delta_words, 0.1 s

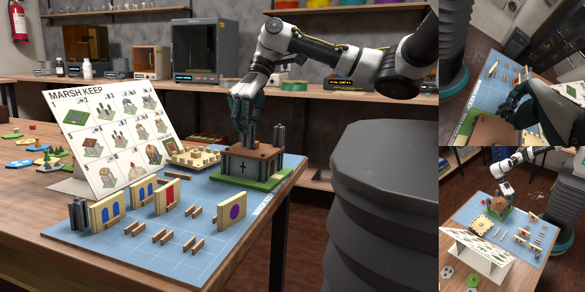R 75 182 828, -1 100 0, -68 0 -74, 18, tips 15 30 124, 24 63 125, 6 63 125, -10 43 56, -22 42 51. Base. Camera 357, 0 27 96, 100 0 0

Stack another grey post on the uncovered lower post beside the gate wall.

R right 30 down 2 away 6 ccw 8 close 15t502521493i498489496m500490496r500499500l501500500 B500500500
